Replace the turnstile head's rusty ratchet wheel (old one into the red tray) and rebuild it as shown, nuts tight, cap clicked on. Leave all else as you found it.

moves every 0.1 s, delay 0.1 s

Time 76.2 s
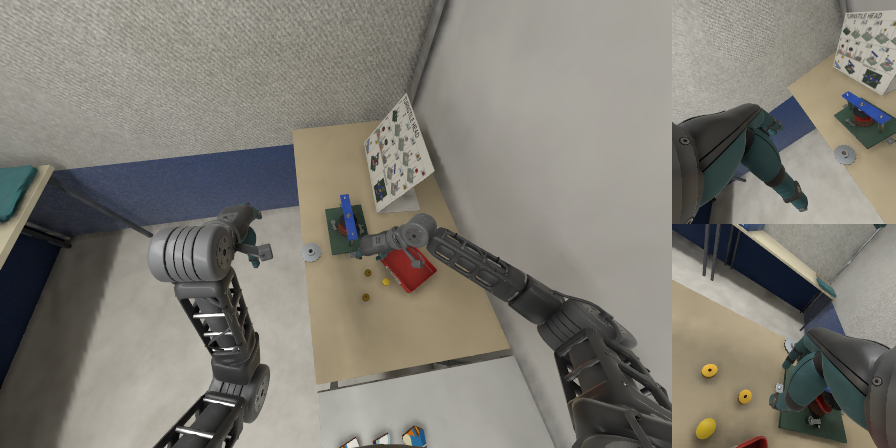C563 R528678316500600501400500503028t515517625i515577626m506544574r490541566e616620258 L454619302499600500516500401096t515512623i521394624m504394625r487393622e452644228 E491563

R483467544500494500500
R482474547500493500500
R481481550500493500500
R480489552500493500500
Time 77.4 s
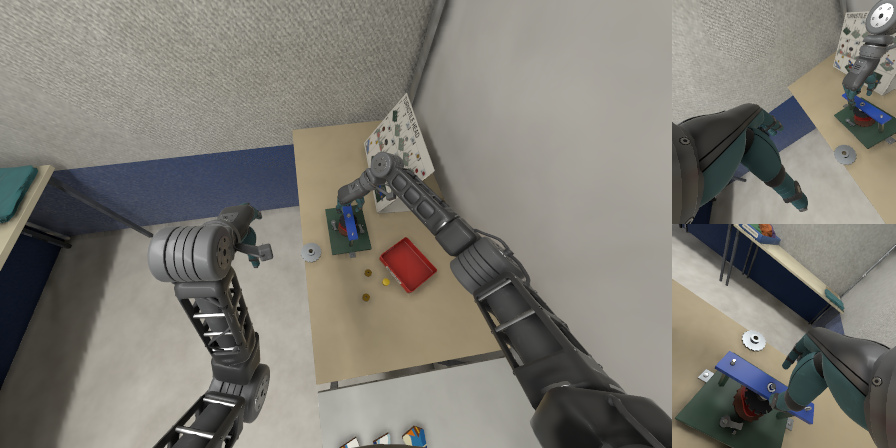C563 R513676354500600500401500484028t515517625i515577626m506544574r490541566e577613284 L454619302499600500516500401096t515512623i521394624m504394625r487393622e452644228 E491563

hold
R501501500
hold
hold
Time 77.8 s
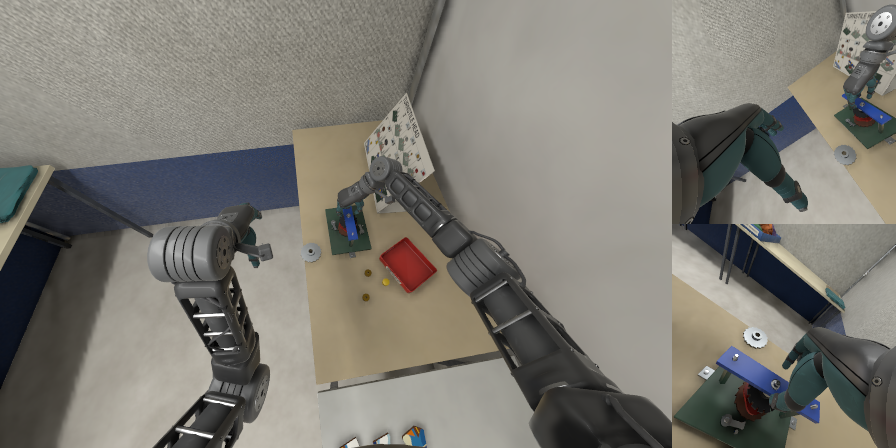C563 R513679354500600500401500484028t515517625i515577626m506544574r490541566e575614283 L454619302499600500516500401096t515512623i521394624m504394625r487393622e452644228 E491563

R500506501
R500513501
R499516501
R499513500500499500500
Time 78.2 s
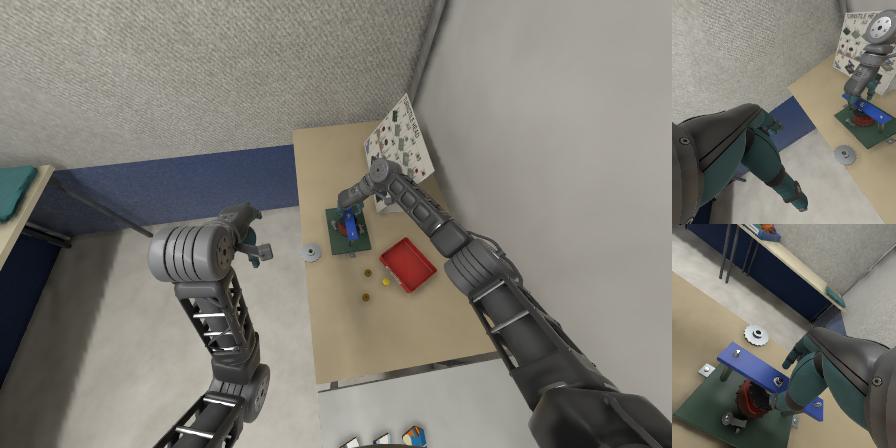C563 R513682354500600500401500485028t515517625i515577626m506544574r490541566e574614283 L454619302499600500516500401096t515512623i521394624m504394625r487393622e452644228 E491563

R500507500
hold
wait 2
Rt500505500i500494500
hold
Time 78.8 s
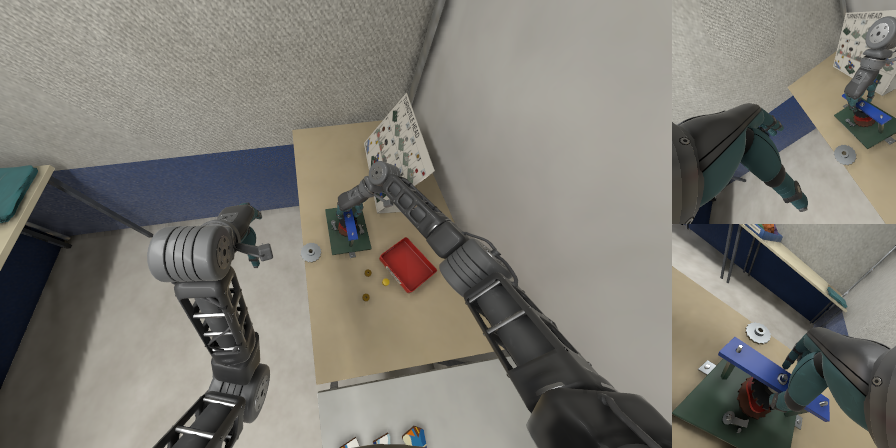C563 R513685354500600500401500484028t515517625i515577626m506544574r490541566e572614283 L454619302499600500516500401096t515512623i521394624m504394625r487393622e452644228 E491563

Rt500505500i500493500
Rt500505500i500493500
Rt500504500i500493500
Rt500500499i500495500
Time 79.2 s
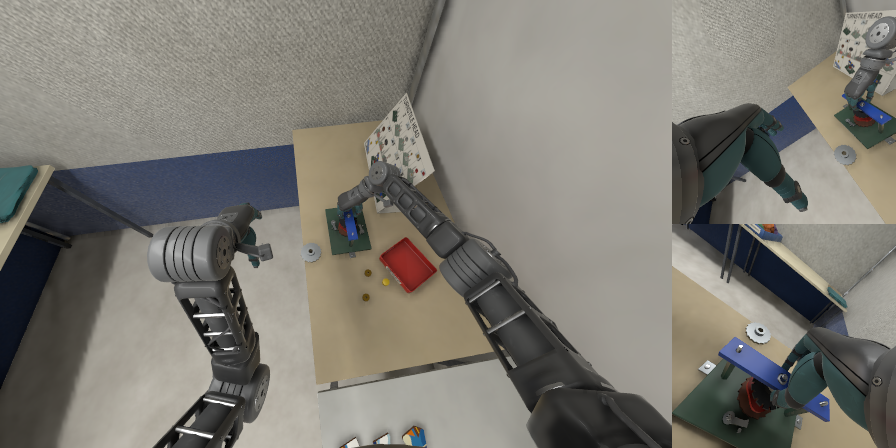C563 R513685354500600500401500484020t515522625i515570626m506544574r490541566e572614283 L454619302499600500516500401096t515512623i521394624m504394625r487393622e452644228 E491563

Rt500506499i501492498
Rt501513497i502486496m500500497r500500497
Rt502520495i503483494
R500498500m500500497r500500497
R500496500t501519495i502482494m500500497r500500497
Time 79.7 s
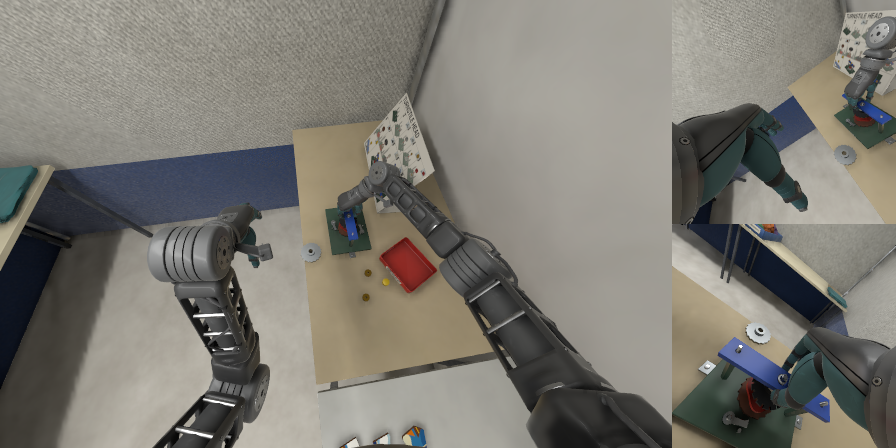C563 R513685354500600500401500484017t515523624i515567626m506544572r490541564e572614283 L454619302499600500516500401096t515512623i521394624m504394625r487393622e452644228 E491563

R500494500m500500497
R500494501m500500497r500500497
R500494501
R500493501i503482495m500500497r500501497
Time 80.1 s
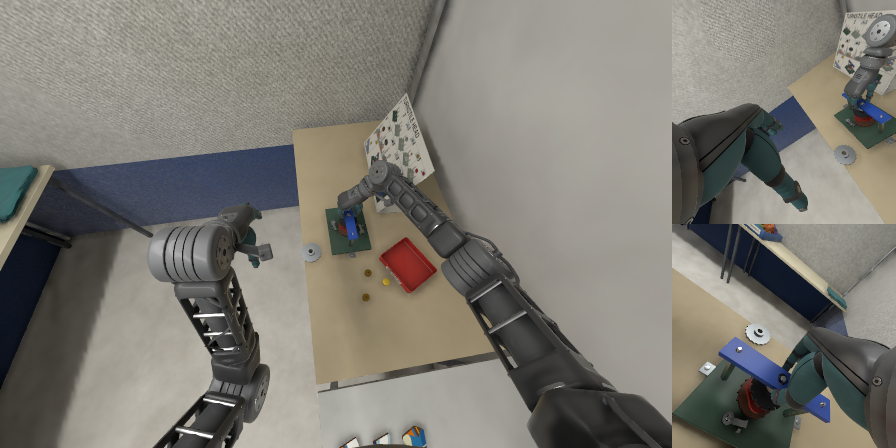C563 R513683354500600500401500484017t515524624i515567625m506544568r490541561e573614283 L454619302499600500516500401096t515512623i521394624m504394625r487393622e452644228 E491563

R500493500
R500494500
R500494500m500500497r500501498
R500494500
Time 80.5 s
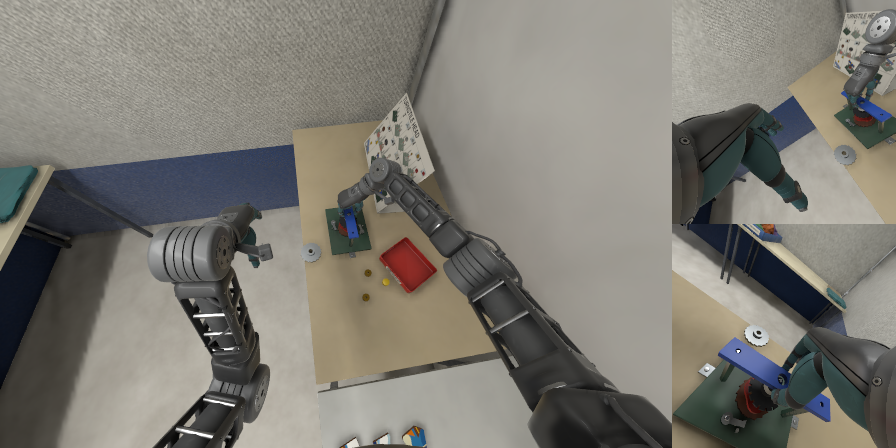C563 R513681354500600500401500484017t515524624i515567626m507544566r490542558e574614284 L454619302499600500516500401096t515512623i521394624m504394625r487393622e452644228 E491563

R500494500
R500495500m500501499r500501499e504497502
R500496500
hold
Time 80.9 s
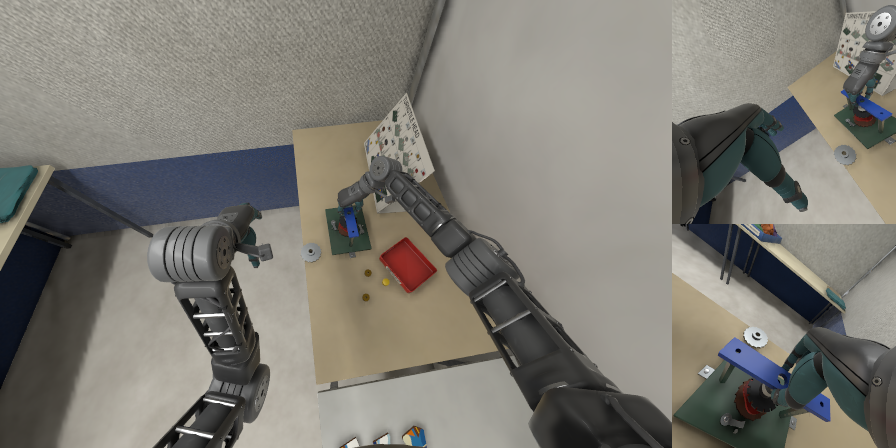C563 R513679354500600500401500484017t515524624i515567626m507544563r490543556e575614284 L454619302499600500516500401096t515512623i521394624m504394625r487393622e452644228 E491563

hold
hold
R500497500
R500492500
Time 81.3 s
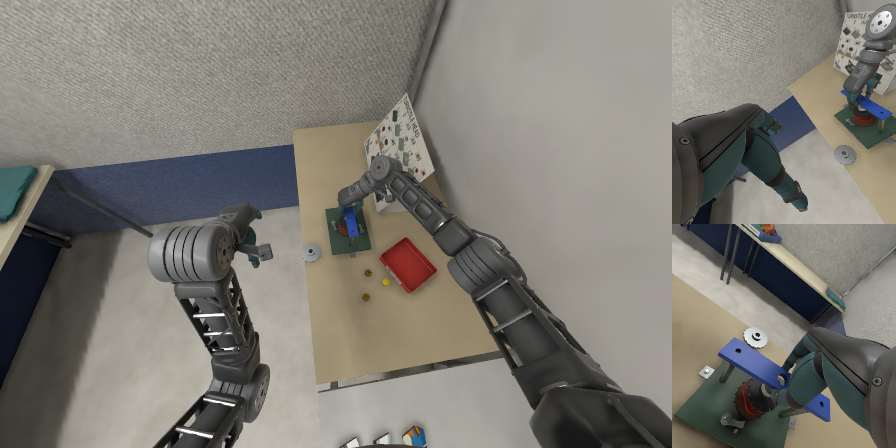C563 R513678354500600500401500484017t515524624i515567626m507545563r490543556e575613284 L454619302499600500516500401096t515512623i521394624m504394625r487393622e452644228 E491563

R501483497500501500500
R502477492
R506480481500503500500
R509487470500504500500
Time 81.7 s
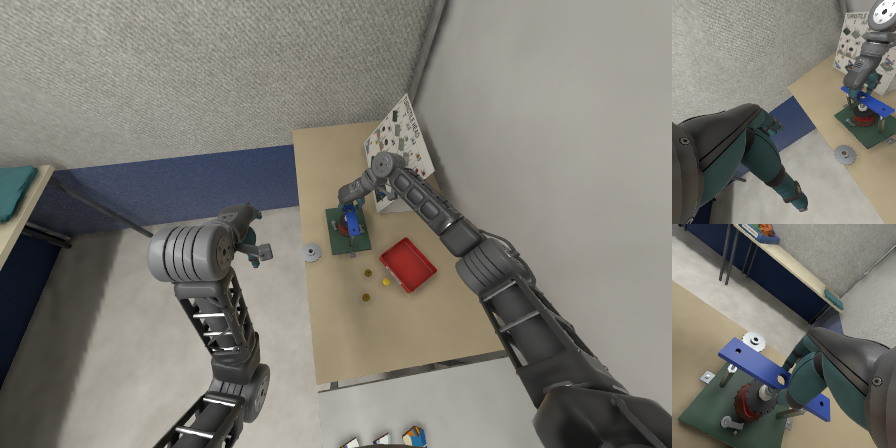C563 R513671352500600500401500485017t515524624i515567626m507545563r490543556e580613283 L454619302499600500516500401096t515512623i521394624m504394625r487393622e452644228 E491563

R513495457499506500500
R514500451499507501500
R515506448499507501500e548508467
R514510449500507501500
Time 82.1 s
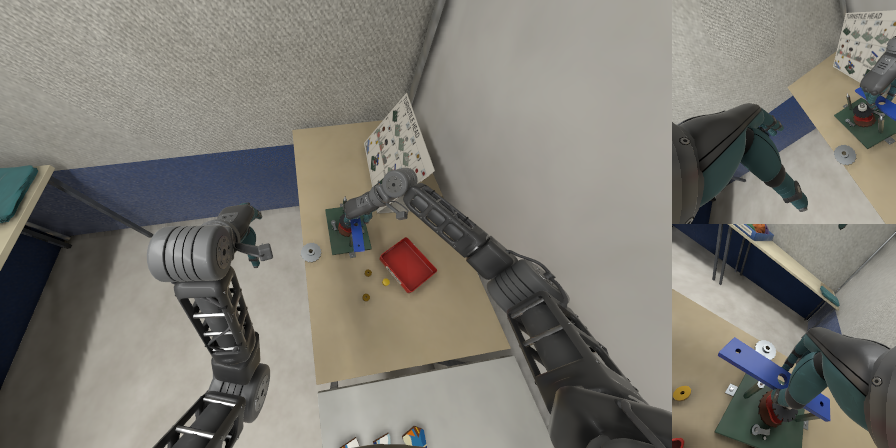C563 R519670335500600500400500494017t515524624i515567626m507545563r490543556e597618274 L454619302499600500516500401096t515512623i521394624m504394625r487393622e452644228 E491563

R514517451500506500500
R513523453499506500500
R512529455499506500500
R511532458499506501500
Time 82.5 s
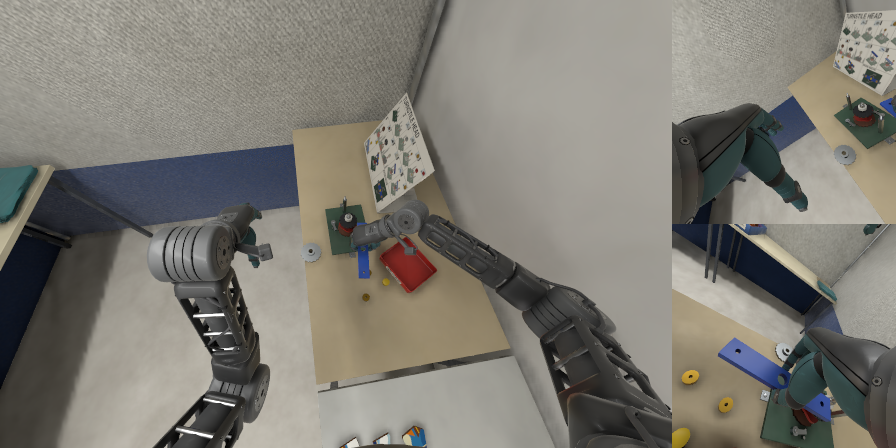C563 R525679314500600500400500504017t515524624i515567626m507545563r490543556e615621257 L454619302499600500516500401096t515512623i521394624m504394625r487393622e452644228 E491563

R511535460499505501500
R510537464500505500500
R508541471500504500500
R506543479
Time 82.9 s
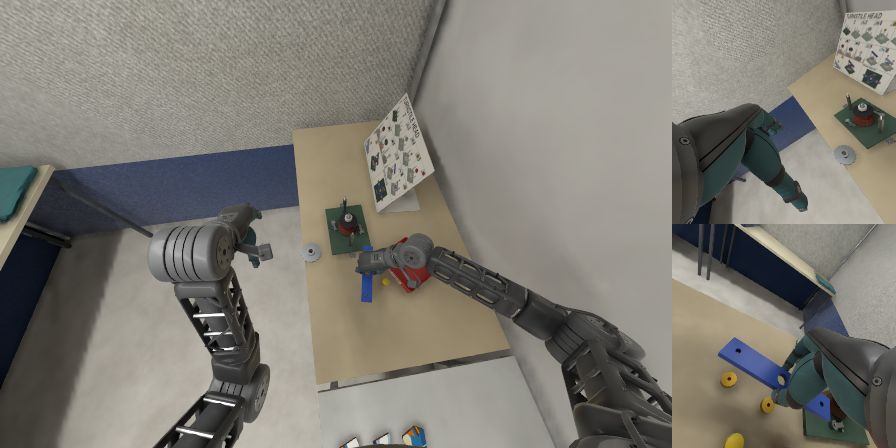C563 R528692301500600500401500510017t515524624i515567626m507545563r490543556e620622249 L454619302499600500516500401096t515512623i521394624m504394625r487393622e452644228 E491563

R503537489500501500500
R502527495
R500514499
hold
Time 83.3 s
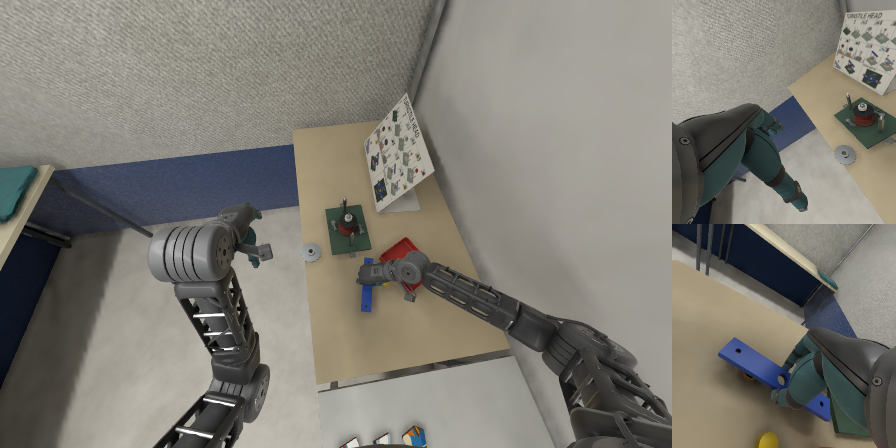C563 R530705296500600500401500512017t515524624i515567626m507545563r490543556e619625244 L454619302499600500516500401096t515512623i521394624m504394625r487393622e452644228 E491563

R500500501
hold
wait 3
R500501500
R500503500
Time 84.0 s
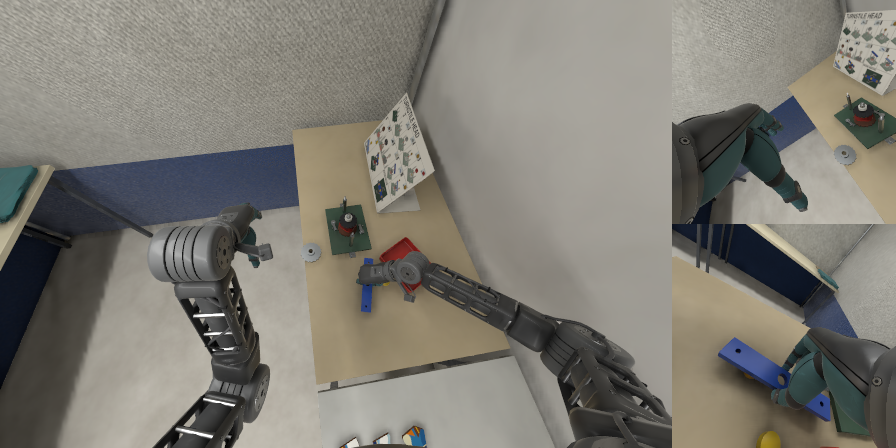C563 R530706296500600500401500511017t515524624i515567626m507545563r490543556e619626244 L454619302499600500516500401096t515512623i521394624m504394625r487393622e452644228 E491563

R500505500
R500505500
R500504500
R499504500
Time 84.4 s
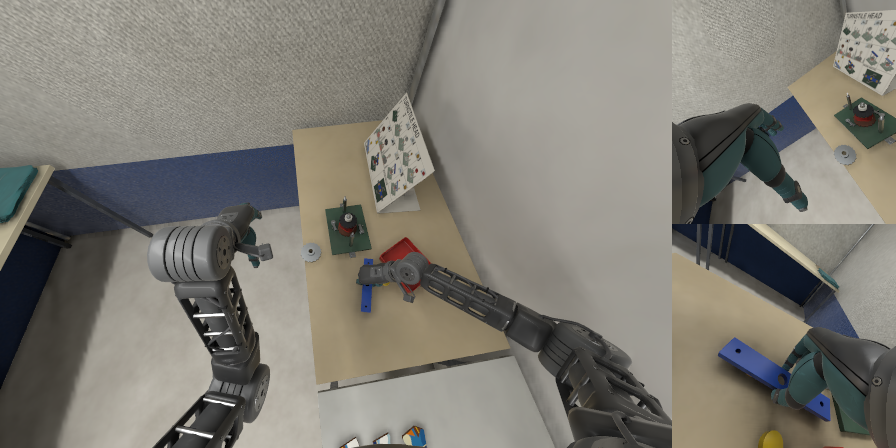C563 R530708296500600500401500511017t515524624i515567626m507545563r490543556e618626244 L454619302499600500516500401096t515512623i521394624m504394625r487393622e452644228 E491563

R500499500
hold
hold
hold
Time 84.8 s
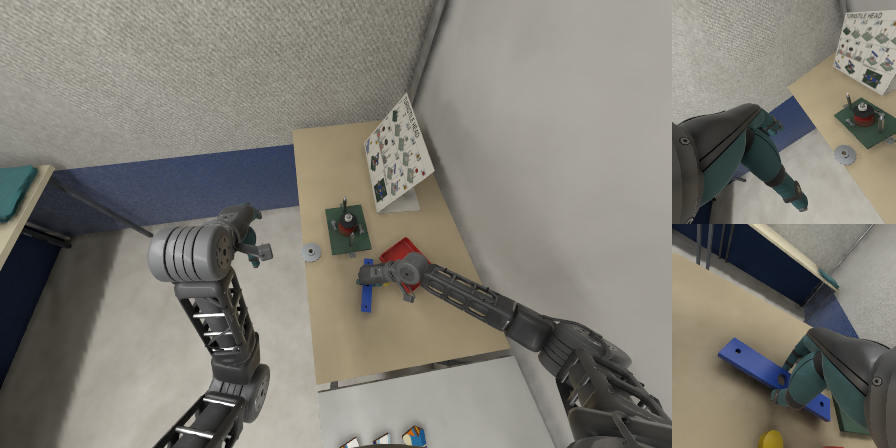C563 R530708296500600500401500511017t515524624i515567626m507545563r490543556e618626244 L454619302499600500516500401096t515512623i521394624m504394625r487393622e452644228 E491563

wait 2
R500500500t502514497i502486496
Rt501505499i501495499
Rt500499500i500501500
Rt500497500i500503500
Rt500495500i500505500
Rt500493500i500509500m500499505r500498504
Rt500495500i500507500m500499506r500499505
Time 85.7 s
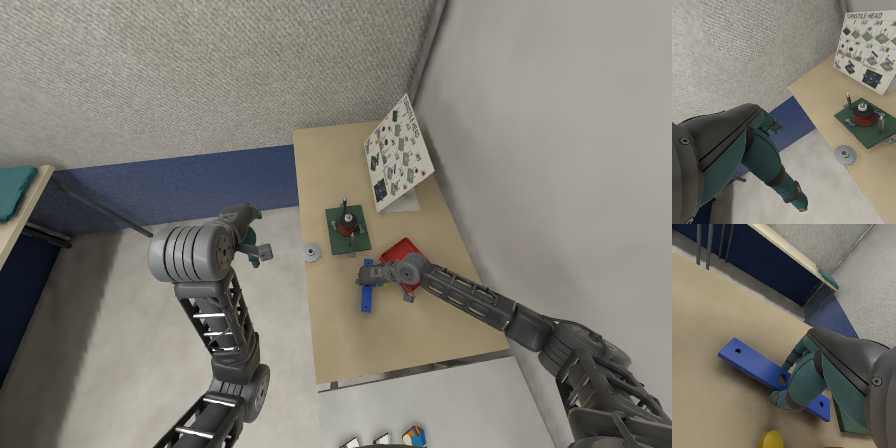C563 R530708296500600500401500511024t515520624i515571626m507545563r490543556e618626244 L454619302499600500516500401096t515512623i521394624m504394625r487393622e452644228 E491563

Rt500499500i500504500m500500506r500499505
R500498500m500500506r500499506
R500489500m500500506r500499505
R500477500500501500500r500499504
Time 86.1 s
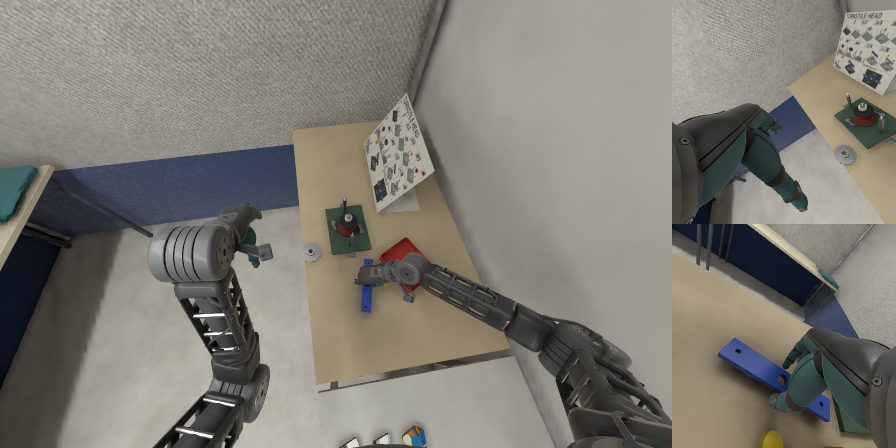C563 R530707296500600500401500511028t515517624i515577626m507544571r490541563e618626244 L454619302499600500516500401096t515512623i521394624m504394625r487393622e452644228 E491563

R500465502
R499459504499502501500
R497461513497505502500r500500501
R495466522495510503500
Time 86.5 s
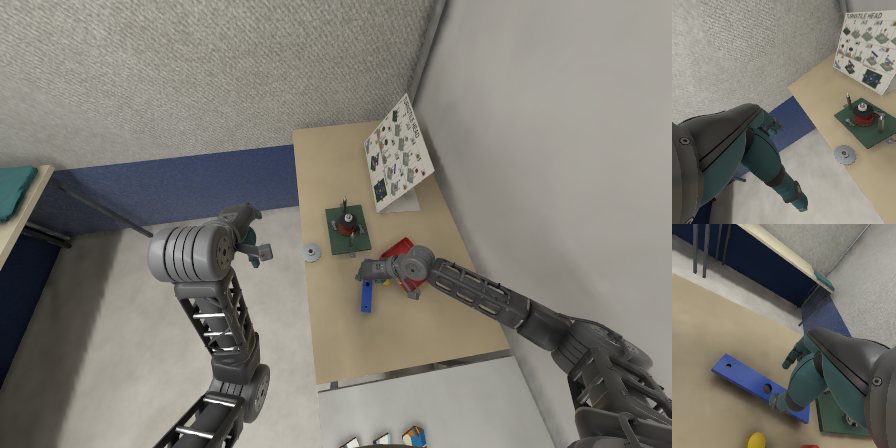C563 R529693297499600499401499514028t515517624i515577626m507544574r490541565e622622245 L454619302499600500516500401096t515512623i521394624m504394625r487393622e452644228 E491563

R493468531494514504500
R491468536493517505500i500499500
R491468539492518506500
R491469540492518506500
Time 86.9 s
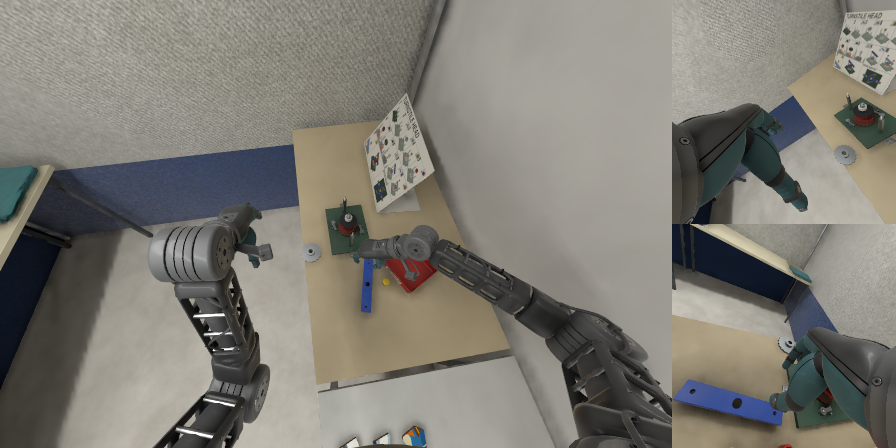C563 R526680310492599491406496533028t515517624i515577626m507544574r490541566e621621249 L454619302499600500516500401096t515512623i521394624m504394625r487393622e452644228 E491563

R491472540492517506500
R491477540492518505500
R491482539492518505500
R491487539492518506500
